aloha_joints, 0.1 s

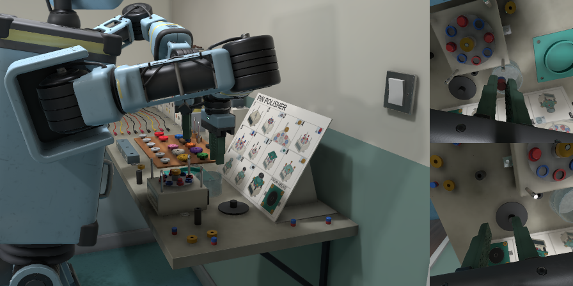R joints 113 21 -104 109 -81 77 -96, 377 -42 164, 0 0 -100, -4 100 0, 30. L joints 128 32 -116 123 104 -69 56, 349 121 189, 1 -1 -100, 45 89 0, 13. Torso joints 507. Base. Camera -45 -1129 529, 34 90 -27, 93 -36 1
[2.232, 0.559, -2.018, 2.145, 1.823, -1.209, 0.986, 0.11, 1.974, 0.361, -1.819, 1.908, -1.420, 1.342, -1.673, 0.27, 0.507, 0.000, 0.000, 0.000]

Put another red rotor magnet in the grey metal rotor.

[2.167, 0.430, -2.054, 2.126, 1.758, -1.125, 1.255, 0.09, 1.955, 0.433, -1.839, 1.759, -1.325, 1.362, -1.571, 0.27, 0.508, 0.000, 0.000, 0.000]
